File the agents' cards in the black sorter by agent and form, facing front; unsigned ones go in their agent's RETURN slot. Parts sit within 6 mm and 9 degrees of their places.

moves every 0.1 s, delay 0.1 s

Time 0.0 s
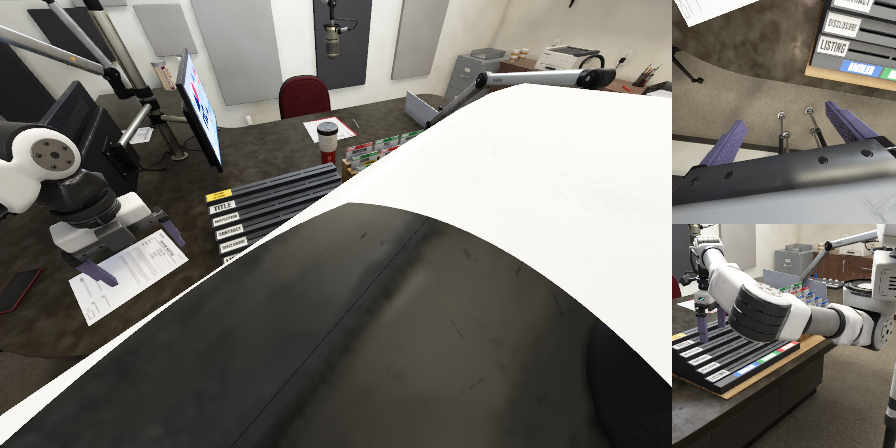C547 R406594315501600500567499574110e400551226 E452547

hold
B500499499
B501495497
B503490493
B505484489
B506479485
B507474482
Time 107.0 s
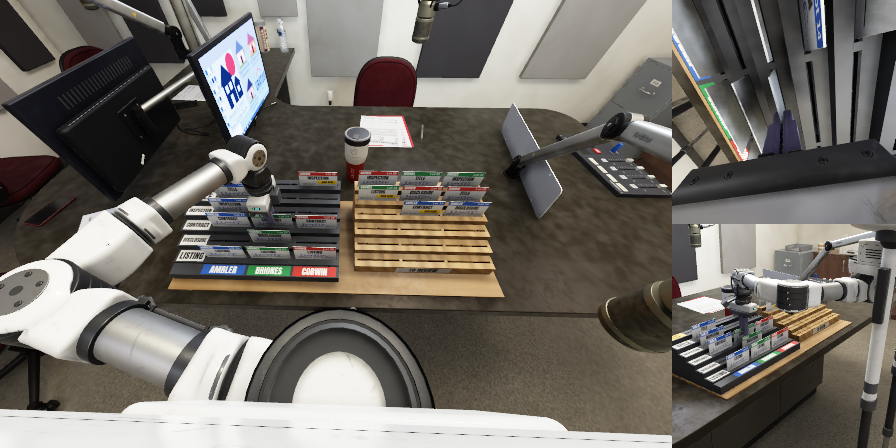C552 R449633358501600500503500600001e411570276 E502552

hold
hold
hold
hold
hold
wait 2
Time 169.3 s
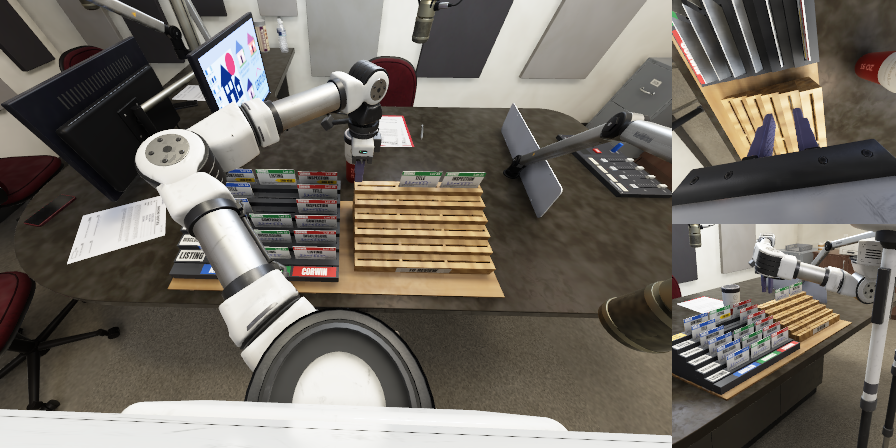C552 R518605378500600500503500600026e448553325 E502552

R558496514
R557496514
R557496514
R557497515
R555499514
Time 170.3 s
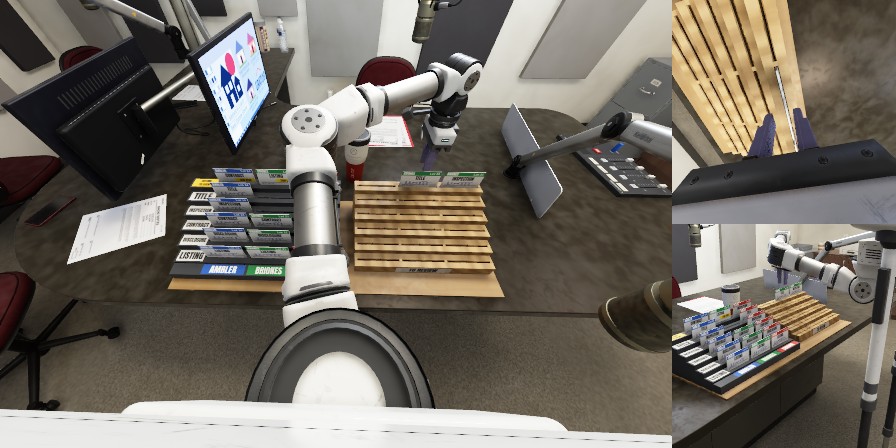C552 R563608389500600500503500600026e487555340 E502552

hold
hold
R499500500
hold
R500505500
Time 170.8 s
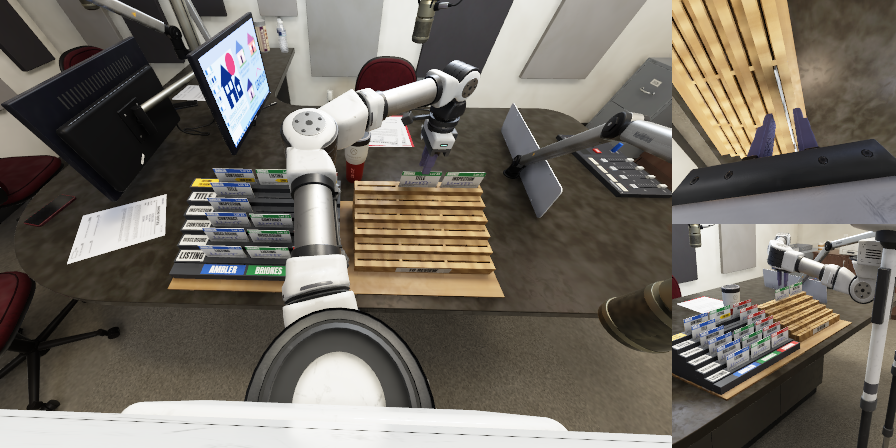C552 R562610389500600500503500600026e486556340 E502552

R500513500500499500500
R500520500
R499522501
R499519500
R500513500
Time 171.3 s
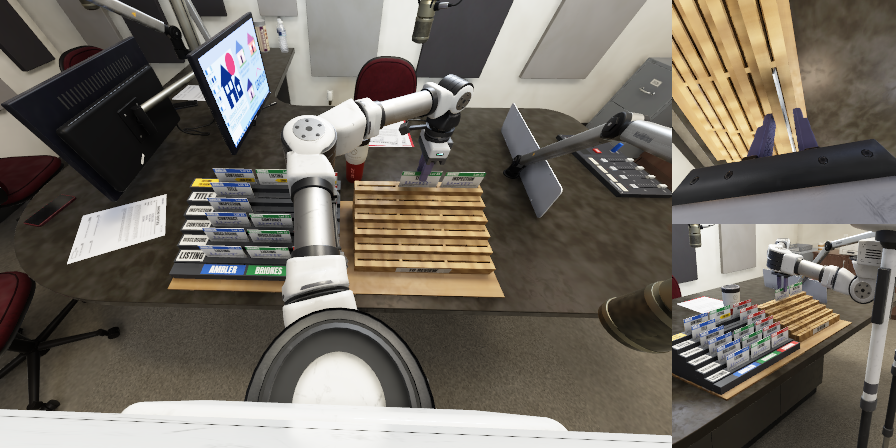C552 R562618389500600500503500600026e485560341 E502552

R500507500500500500474
R500504500
hold
hold
hold
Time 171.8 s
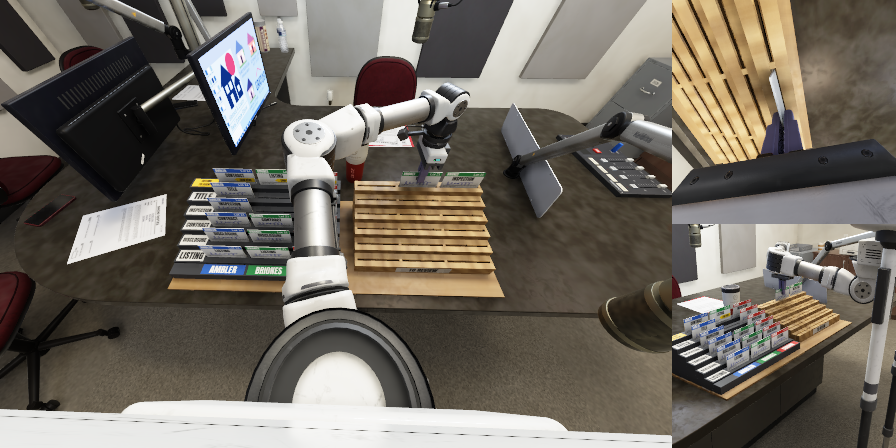C552 R562620389500600500503500600001e485561341 E502552

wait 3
R500489500
R500477500
R500462500
R498455499
R487452498
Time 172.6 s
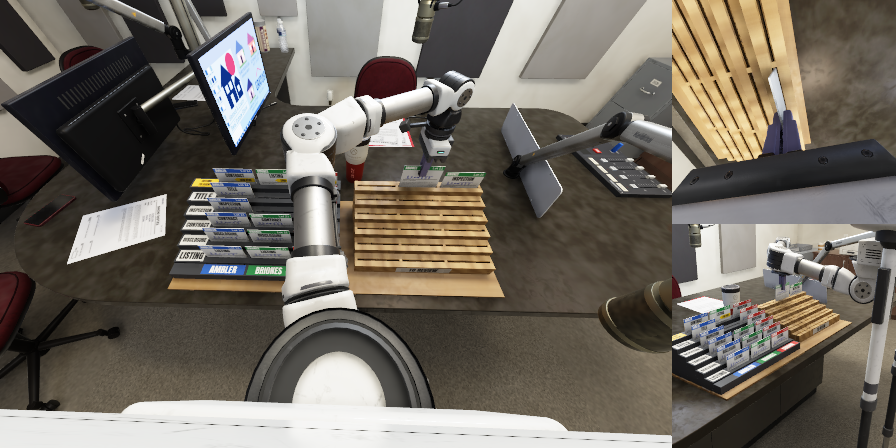C552 R562612389500600500503500600001e486557340 E502552

R473456497
R457466497
R447477496
R441487496
R440492496
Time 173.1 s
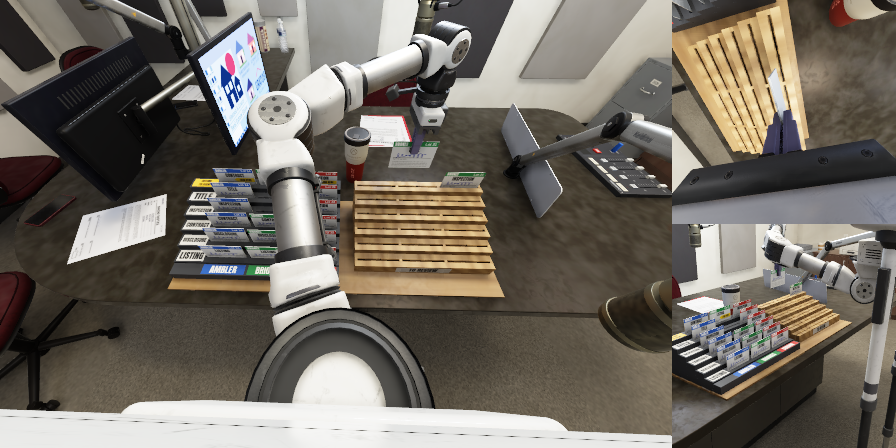C552 R547593388500600500502500600001e474547335 E502552

R440493496
R440494495e457504480
R440494495e459502477
R439495495e462502476
R439494496
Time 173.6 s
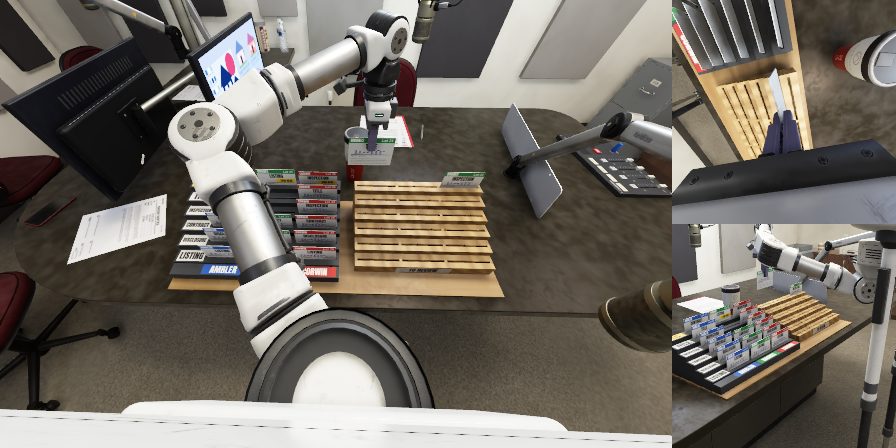C552 R514589385501600500502500600001e447547322 E502552

R440494496
R440493496
R440493495
R440493495
R440494495
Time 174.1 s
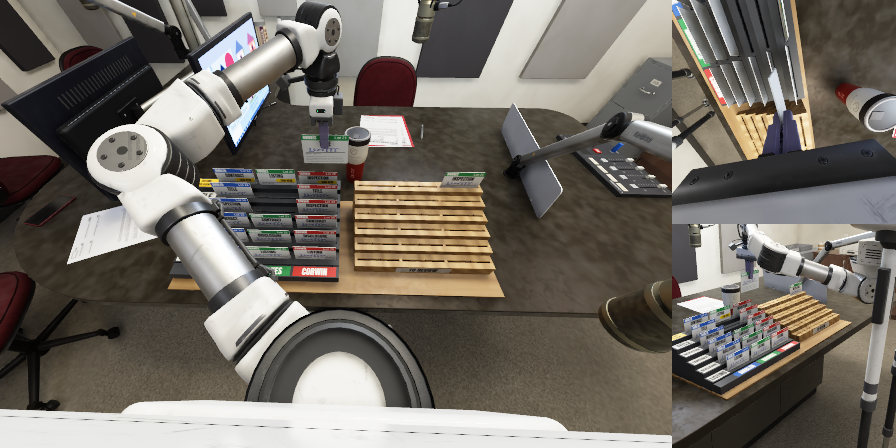C552 R487586383501600500502500600001e435548311 E502552

R440497496
R441502496
R447513496e484502478
R456525497e487501481
R472540499e489508487
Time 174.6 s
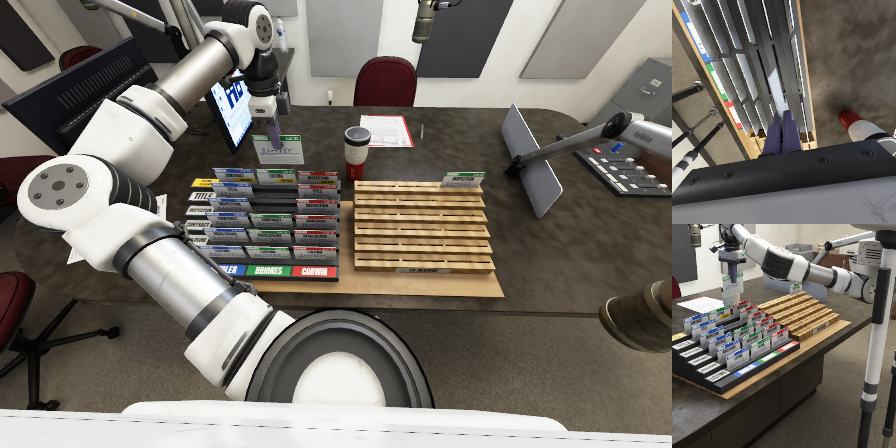C552 R457586381501600500502500600001e425550299 E502552

R487552500e489521492
R497553500
R499546500
R500532500
R500521500
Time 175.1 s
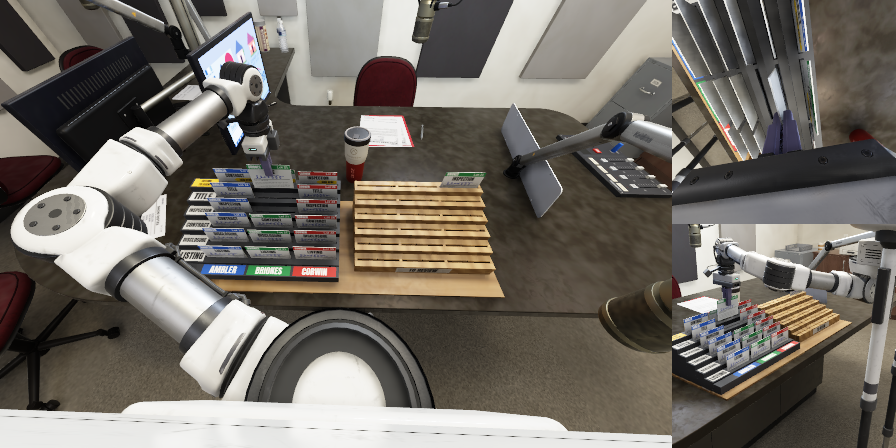C552 R450611380501600500503500600001e420560295 E502552

R500510500
hold
R501500500
hold
hold
R500503500499501500500
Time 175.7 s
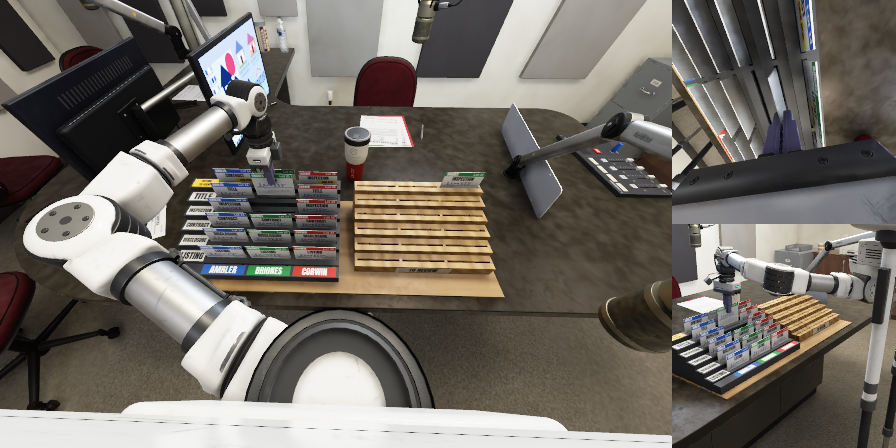C552 R450614380501600500503500600001e419561295 E502552

R500506501
R500508501
R500508500
R499509500
R499512500
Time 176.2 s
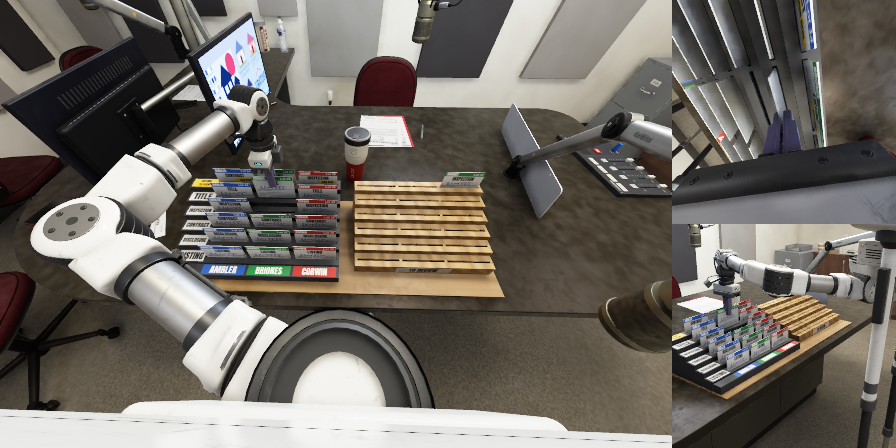C552 R450618380501600499503501600001e419562296 E502552

R500514500
R500514500
R500512500
R500509500
R500505500
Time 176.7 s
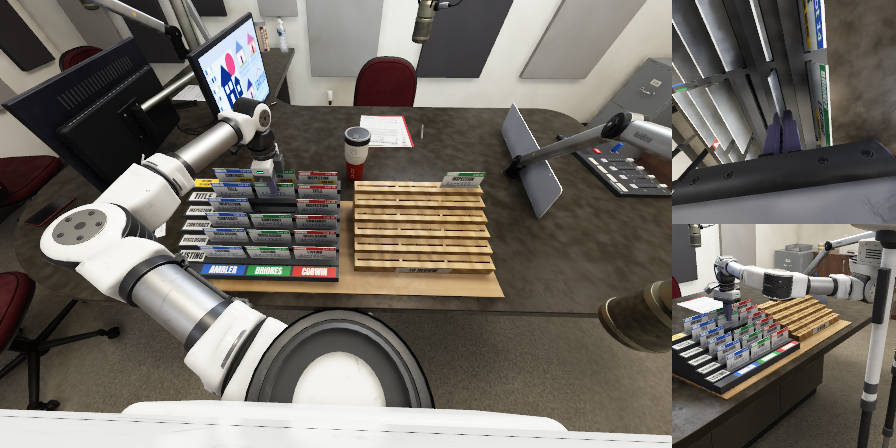C552 R450624380501600499503501600001e419565296 E502552

hold
hold
R500501500500500500525
R500502500
hold
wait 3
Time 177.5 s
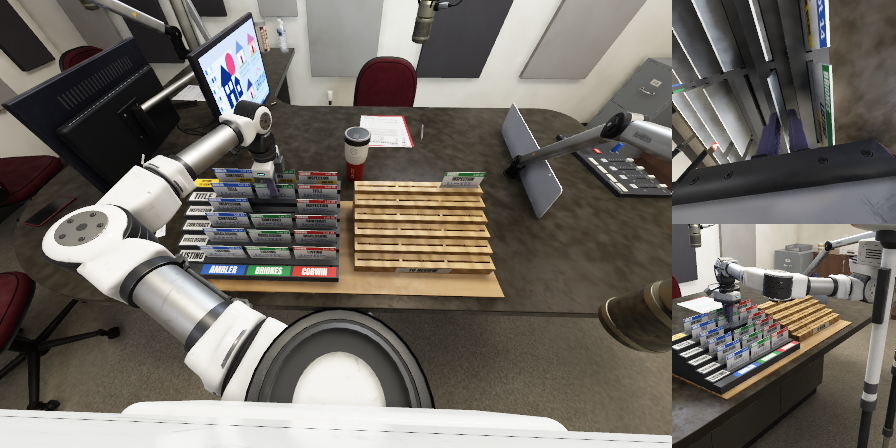C552 R450625380501600499504501600019e419566295 E502552

hold
hold
hold
R500489500
R500477500
R500463500
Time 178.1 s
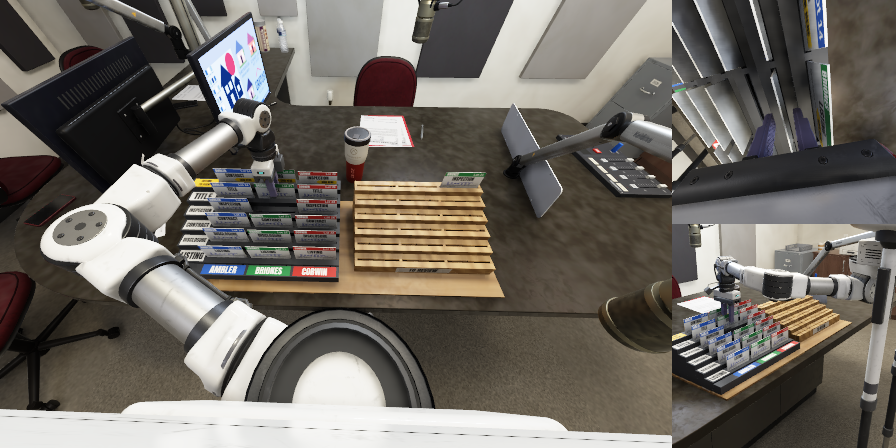C552 R450622380501600499504501600026e419566295 E502552

R504458500
R517460501
R532469501
R547482502
R556491503
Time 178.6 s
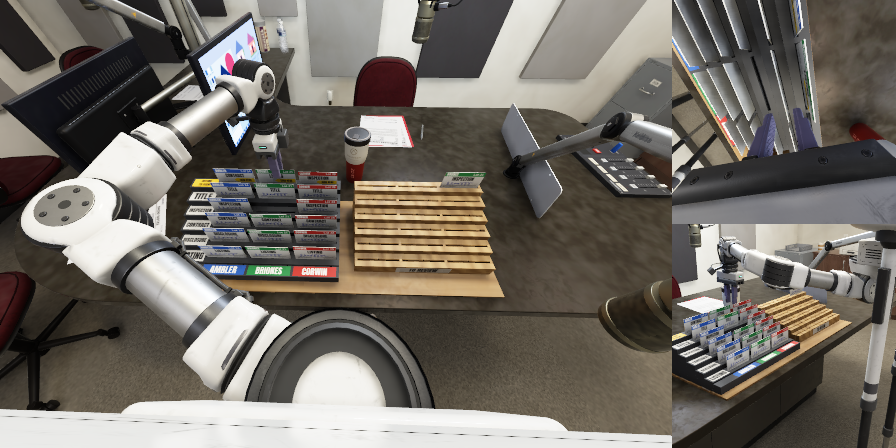C552 R461604381501600499503501600026e423555299 E502552

R560498503
R560500503
R560500503
R561500503
R561500503
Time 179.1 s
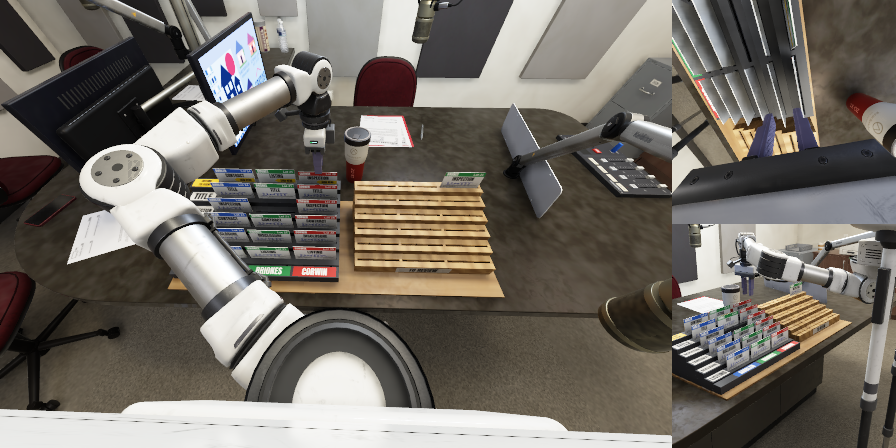C552 R491603382500600499503501600026e434553313 E502552

R560500503
R560499503
R560499503
R561499503
R560499503
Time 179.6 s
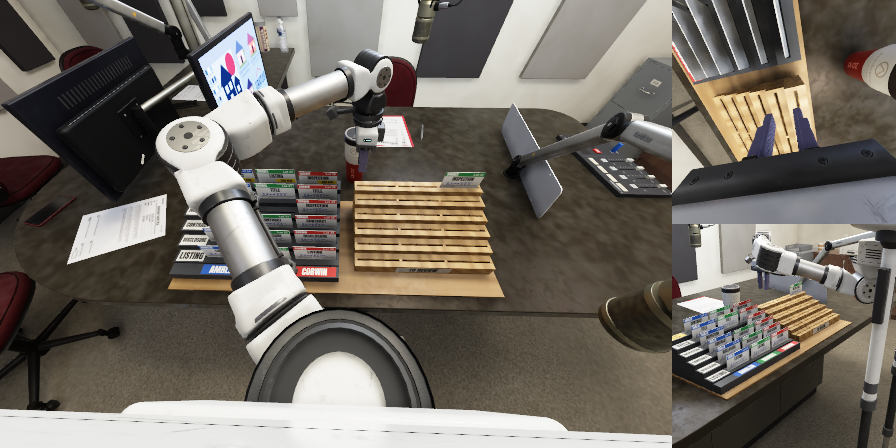C552 R518603384500600499503501600026e448551324 E502552

R560499504
R560499504
R561499503501500500500
R561499503
R560499503
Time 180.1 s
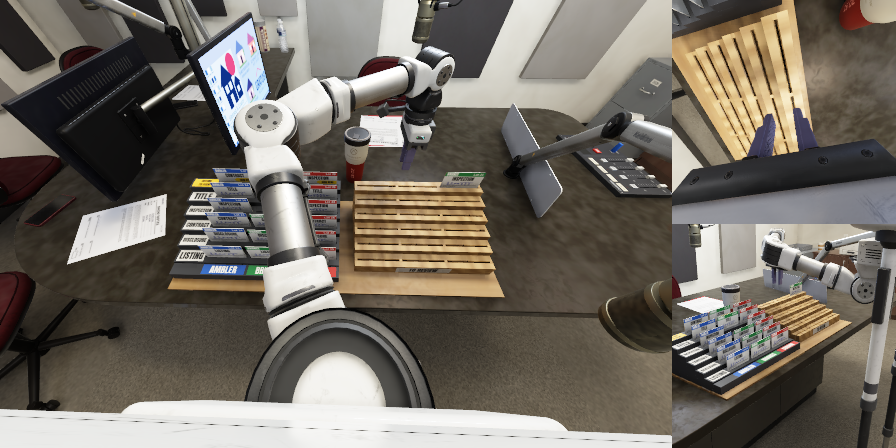C552 R549603385500600499503501600026e471551335 E502552

R560499503
R560499503
R561499503
R560501503
R558503503
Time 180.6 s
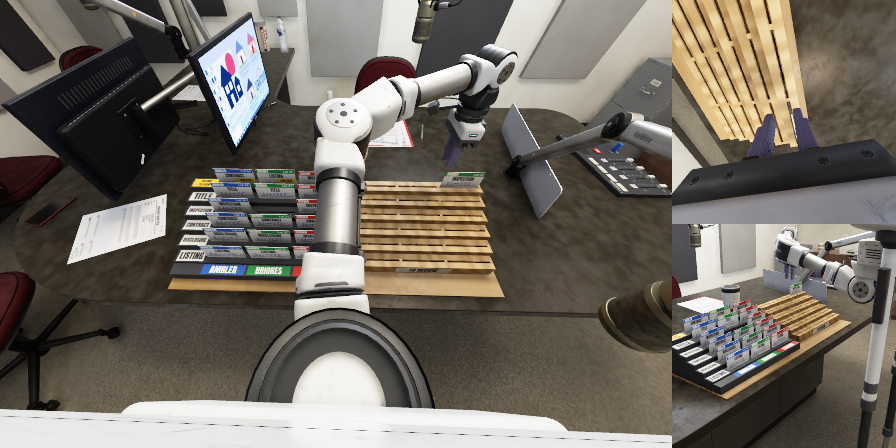C552 R582603387499600499503501600026e506552340 E502552

R545509502
R529514502
R512517502
R504515501
R500509501
